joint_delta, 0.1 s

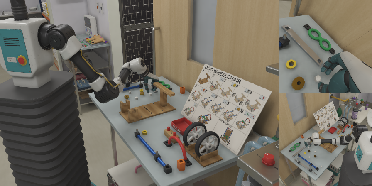R joints 5 31 94 9 -68 39, 464 -462 43, 0 0 -100, 83 -56 0, 26, tips 15 27 124, 24 67 126, 6 68 125, -10 40 64, -21 39 59. Torso joints 436. Base. Camera -1012 -903 734, 86 30 -42, 31 -95 -5

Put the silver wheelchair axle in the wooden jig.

R501513523512476505499t500500500i500500500m500500500r500500501l500500500 B500500500
